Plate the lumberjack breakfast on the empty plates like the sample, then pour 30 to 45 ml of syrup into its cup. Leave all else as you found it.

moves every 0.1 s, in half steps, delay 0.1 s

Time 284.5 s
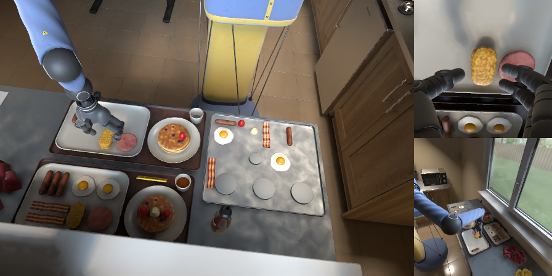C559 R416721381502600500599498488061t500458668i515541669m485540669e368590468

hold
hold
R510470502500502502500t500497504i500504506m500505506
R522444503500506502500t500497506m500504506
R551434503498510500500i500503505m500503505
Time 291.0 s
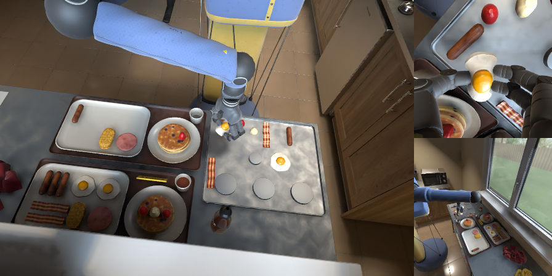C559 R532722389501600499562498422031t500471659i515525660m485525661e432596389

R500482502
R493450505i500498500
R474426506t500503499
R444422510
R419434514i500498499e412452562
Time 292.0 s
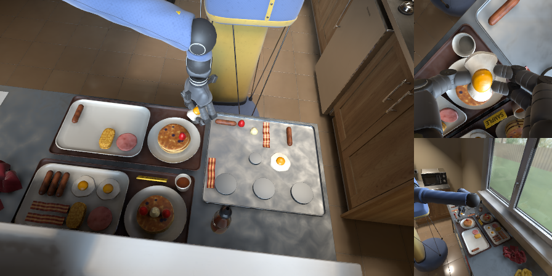C559 R501703394501600498562498422033t500471660i515526661m485525661e403582412

R391498520e411504611
R391496520
R389498520
R389500520
R389502520
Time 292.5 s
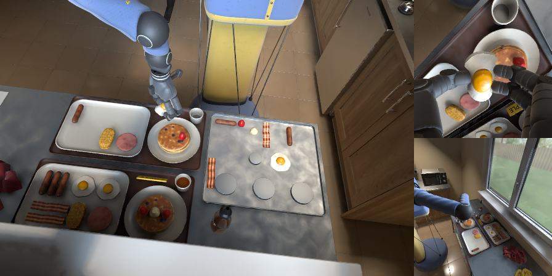C559 R471703399502600499562498422033t500471660i515526661m485525661e380584441

R391506518e451514616
R393518519e458512609
R399532518
R416546516
R446558512
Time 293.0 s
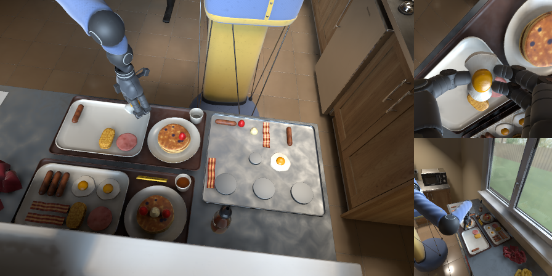C559 R443709404502600499562498422033t500471660i515526661m485525661e367588471

R474558506
R494556501
R502554500
R502554502
R503548505
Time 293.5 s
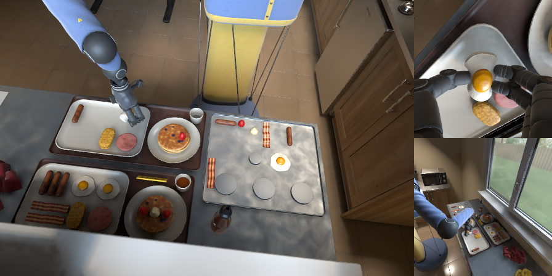C559 R437725404501600499562499422033t500471660i515526661m485525661e366594474

R502536502e502506490
R502522502
hold
Rt500502500i500499500m500500501
R503490503t500495509i500506507m500508509
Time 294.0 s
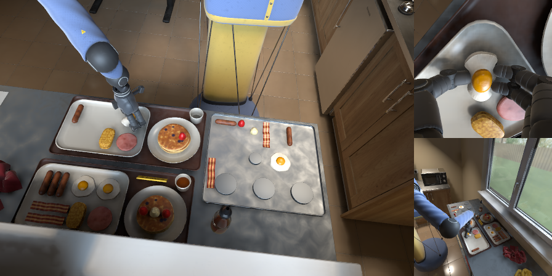C559 R437732404501600499562498422032t500471660i515526661m485525660e367595471

R504484501t500483515i500519515m500515513
R502480500t500481514i500522515m500517513
R502486502t500483509i500520511m500514509
R502492502t500486504i500516506m500515506
R502492502t500487501i500514503m500507503
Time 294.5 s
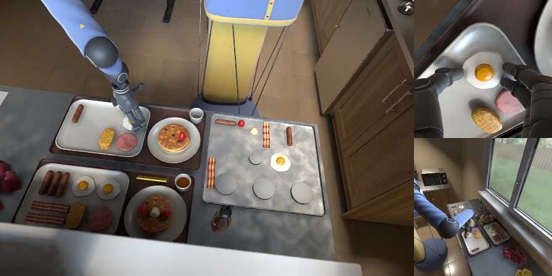C559 R437728404501600498562498422071t500453676i515546678m485546677e367594473

R502490502t500485499i500508501
R502478502t500484499i500500499m500499499
R502456502t500498500i500498499
R502452502t500507501i500497499
R504470501i500497499
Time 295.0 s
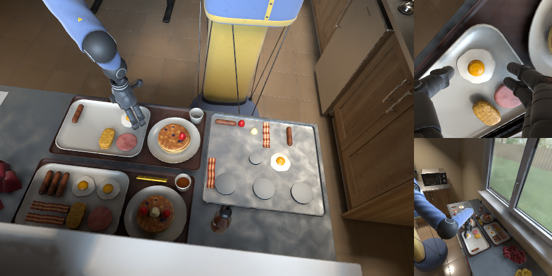C559 R437722404501600498562498422092t500438676i515553679m485551678e366593475

R504490501t500506500
Rt500504500i500499500
Ri500497500m500497500
R499506506t500502500
R493520513t500510494i500489490m500489490
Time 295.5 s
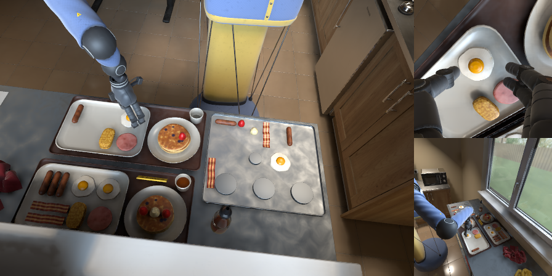C559 R437720404501600499562498422081t500447677i515550678m485550678e366593475

R490534516t500512490i500488486m500488486
R493542513t500512487i500488484m500487484
R496540509t500511487i500497493m500496493e500508498
R499530504t500502496i500497496m500497496e501502494
R502518502t500499499
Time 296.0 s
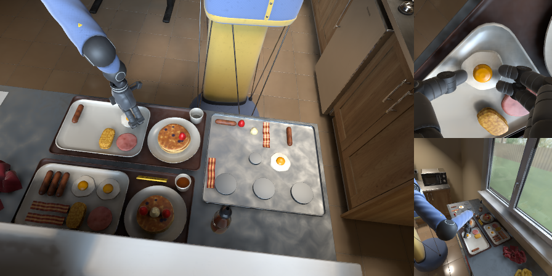C559 R435730407501600499562499422048t500464661i515535662m485534662e366595476

Rt500499499
Rt500501502i500499499m500499499
Rt500506499i500494498m500494498
R502500502t500510497i500491497m500491497
Rm500493498
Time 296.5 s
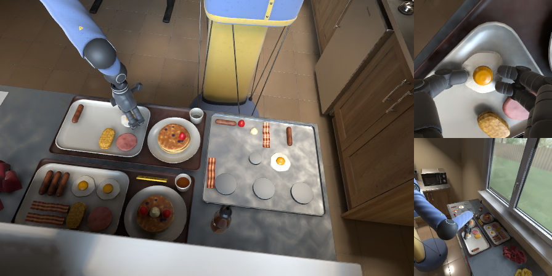C559 R435731407501600499562499422045t500464661i515531659m485531659e366595475

R502498500t500505497i500496499
Rt500504498i500496501m500495500
R507496495t500502498i500498501m500496500
R513498489t500501499m500497500
R514498485t500502499m500497500
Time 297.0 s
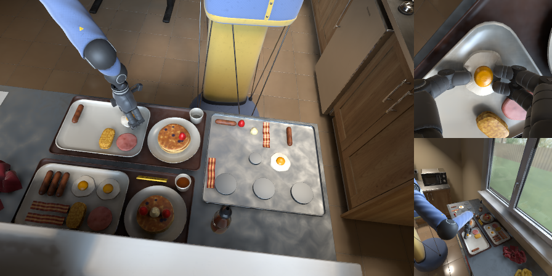C559 R436731406501600499562498422036t500468659i515526659m485527660e366595474

R513498487t500502499
R510498492m500498500
Rt500502500i500499501
hold
hold
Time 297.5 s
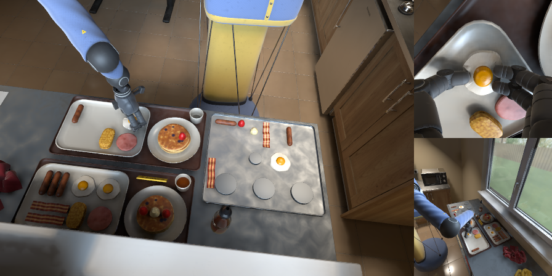C559 R437732404501600499562498422037t500467659i515525660m485527660e367595470

R502476502
R502456500t500502499i500501500m500499500
R502444500t500500499i500504500m500503500
R502448502t500497500i500508500m500507500
R502466502m500507500
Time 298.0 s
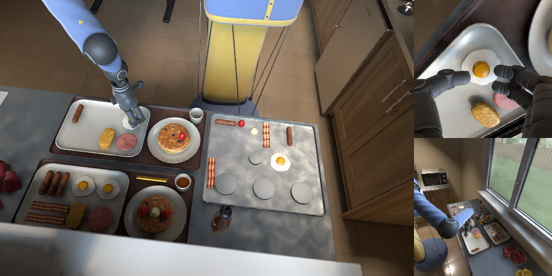C559 R437723404501600498562498422038t500468659i515528660m485528660e367594473

Rt500498500m500505500
hold
R502498500
R504492501t500502500i500495500m500495500
R509472498500490500500t500510500i500488500m500488500
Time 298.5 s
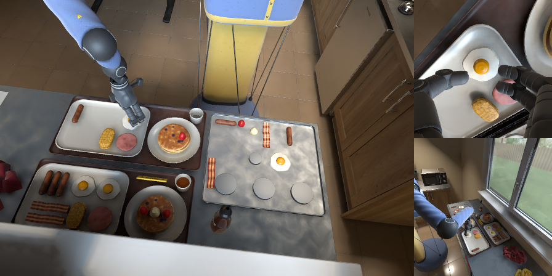C559 R437720404501600499562498422046t500465659i515533660m485534660e366593474

R516452493500480500500i500488500m500488500
R531444482500470500500t500505500i500495500m500495500
R548446470500464500500t500502500i500497500m500496500
R558458462502462500500i500498500e522472431
R560470461502460500500t500502500
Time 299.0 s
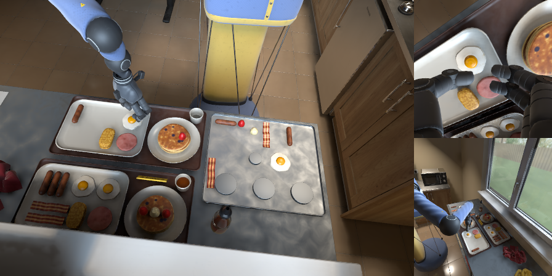C559 R445709399502600499579498438026t500474659i515522660m485522660e368590470

R560480461500460500500t500499500
R559486464500460500500t500502499i500498499m500498499
R557490466500460500500t500503500i500500499m500500499
R558492464500462500500t500502499i500499499m500499499
R558494464498462500500t500502500i500501500m500501500e532488440
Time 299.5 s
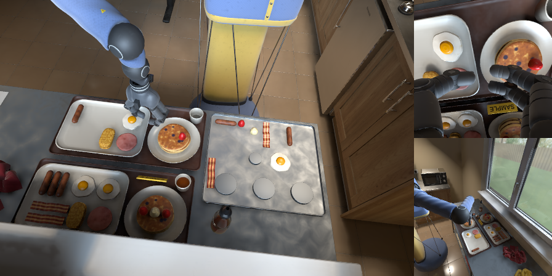C559 R460705389501600500596499471021t500477658i515520660m485520659e376585450

R557496466498460500500
R555496467500460500500
R555496467500462500500
R553498465500462500500
R553498467498460500500
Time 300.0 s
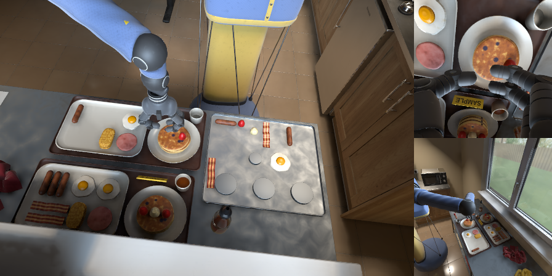C559 R474705379501600500600499506020t500478658i515520660m485520659e386582432

R555498467498460500500e541492448
R554498469500462500500
R555496467500462500500
R553498467500460500500
R553496465498460500500
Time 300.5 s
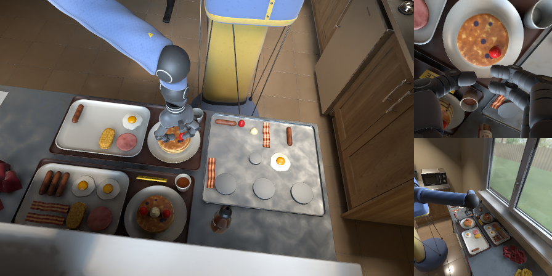C559 R488705370501600501591499541020t500478658i515520660m485520659e398580417

R555498465498462500500e547494455
R557498466500462498500e552492454
R559496464500460500500
R558498464498460500500
R559502464498462500500
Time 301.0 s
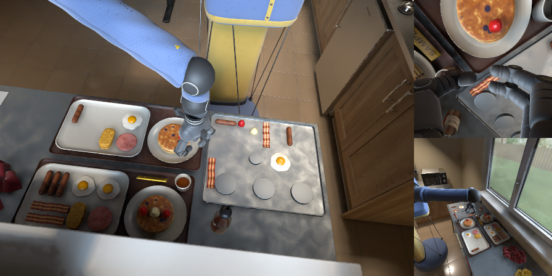C559 R502705360501600501570499571020t500478658i515520660m485520659e412578404

R562504463500462500500
R565508459500460500500
R565516459498462500500e563506457
R560522462498464500500e565508459
R545530473498470500500e548516470
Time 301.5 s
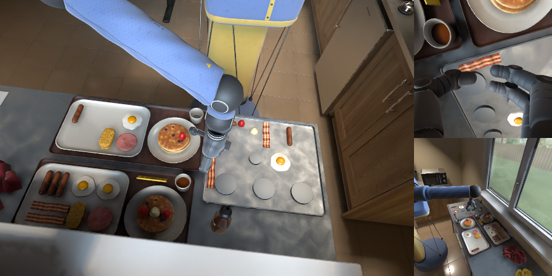C559 R519709349500600502541498591020t500478658i515520660m485520659e428579392

R528534484498478500500e531522480
R513520495498488500500
hold
hold
hold
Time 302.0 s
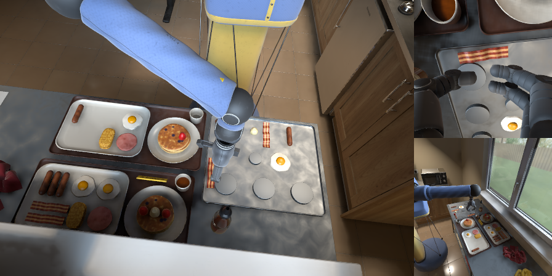C559 R524714346500600501528499596020t500478658i515520660m485520659e437581387

R493516503500502500500
R487536505500506500500
R484554507500508500500
R487562505500508500500
R492558506500506500500
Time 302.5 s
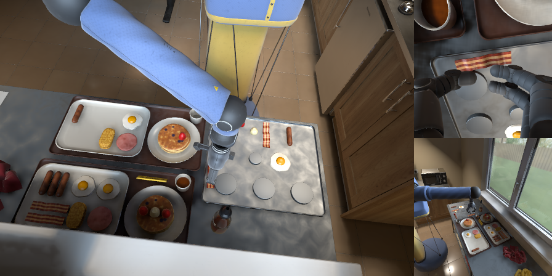C559 R521723347500600502532498595020t500478658i515521660m485520659e435586388

R497546503e503532497
R502532502e507520495
R503522505
R505512515
R504504528i500500501
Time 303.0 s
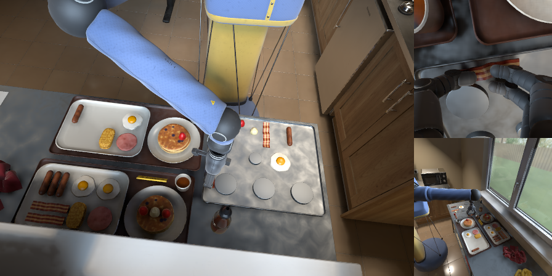C559 R520733347500600502534498594020t500478658i515520659m485520659e436593387

R505500540
R506500546t500500501
R508500547
R512502546i500502502
R521502542t500500501i500503502
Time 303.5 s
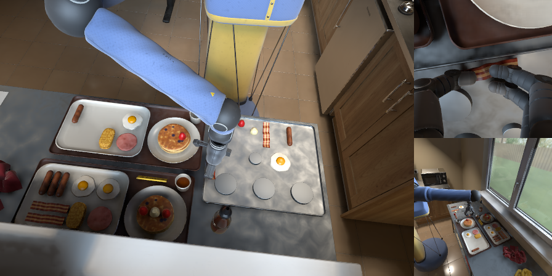C559 R521733357500600501534499594020t500478658i515519659m485520659e434594388

R531500536e510506490
R538500529i500503502e521506488
R543502526i500503502e524506487
R544502524i500503502
R544502522t500500502
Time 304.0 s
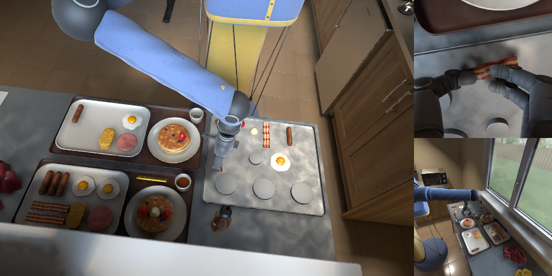C559 R529733364500600501534499594020t500478658i515520660m485520659e437595386

R541500520
R533502518
R522502513t500499501
hold
hold
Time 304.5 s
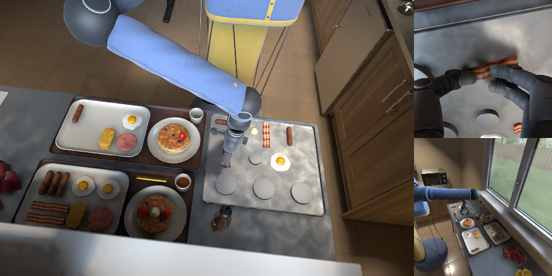C559 R537733368500600501534499594020t500478659i515521660m485520659e443596383

hold
R502474502
R503448503500502500500
R503446503500514500500i500501500
R502458502500526500500t500496499i500503499m500504501
R502470502500534500500t500495499i500503499m500505501
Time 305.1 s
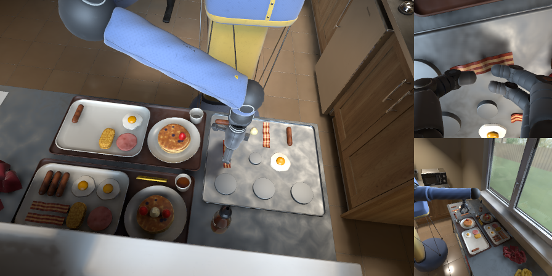C559 R537726368501600501537499593022t500478660i515522661m485520659e442592384

R502478500500536500500t500496499i500503499e491492504
R502482500500538500500e494494501
R502482500500538500500m500501500
R502484500500538500500
R500484500500538500500
